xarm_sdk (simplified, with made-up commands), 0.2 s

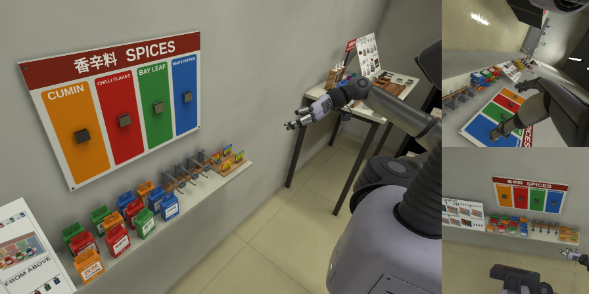R 318 -360 1142, 87 0 -50, 0 100 0, 81, tips 13 -11 103, 20 89 104, 5 90 105, -9 34 55. Base. Camera 207 363 1522, 35 -73 -58, -88 -46 4
arm.set_servo_cartesian([317.5, -360.0, 1142.1, 179.8, 59.9, 179.9])
arm.set_gripper_position(850)
arm.move_thumb(12.6, -10.6, 103.2)
arm.move_index(19.8, 88.9, 104.3)
arm.move_middle(5.5, 89.6, 105.3)
arm.move_ring(-8.6, 33.9, 55.2)
base.move(0.0, 0.0, 0.0)

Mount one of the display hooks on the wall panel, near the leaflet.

arm.set_servo_cartesian([317.0, -360.2, 1118.6, 179.8, 59.9, 179.9])
arm.move_thumb(12.5, -10.3, 103.3)
arm.move_index(19.9, 89.0, 104.3)
arm.move_ring(-8.6, 33.9, 55.1)
